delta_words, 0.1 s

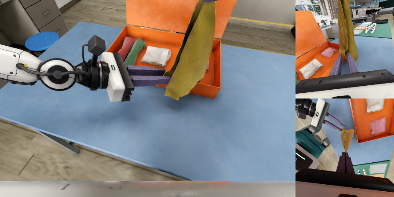R 111 85 278, 26 94 -23, 67 0 75, 2. L 44 296 288, 87 36 33, 35 1 -94, 22. Base. Head 0 55. Camera 460, 0 82 57, 100 0 0

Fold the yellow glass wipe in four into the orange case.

R right 0 tipaway 0 close 2 L right 0 close 22 B500500500
